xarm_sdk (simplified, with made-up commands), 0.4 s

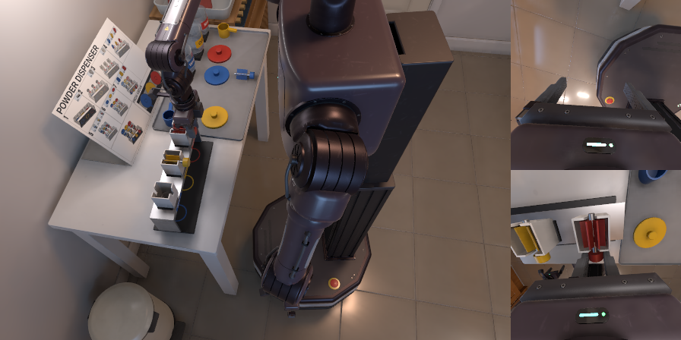R 395 -149 910, 0 3 -100, -15 -99 -3, 27. L 116 274 472, 0 0 -100, 0 -100 0, 110. Base. Camera 168 521 1807, 4 -50 -87, -100 2 -6
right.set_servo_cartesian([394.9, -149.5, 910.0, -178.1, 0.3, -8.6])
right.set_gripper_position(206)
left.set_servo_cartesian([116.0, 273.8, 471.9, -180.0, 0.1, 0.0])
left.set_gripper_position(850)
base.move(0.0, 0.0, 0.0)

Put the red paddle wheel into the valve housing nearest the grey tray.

right.set_servo_cartesian([395.2, -149.9, 902.1, -178.0, 0.2, -8.6])
right.set_gripper_position(0)
left.set_servo_cartesian([116.1, 274.0, 471.8, -179.9, 0.1, 0.0])
base.move(-0.1, 0.1, 0.0)
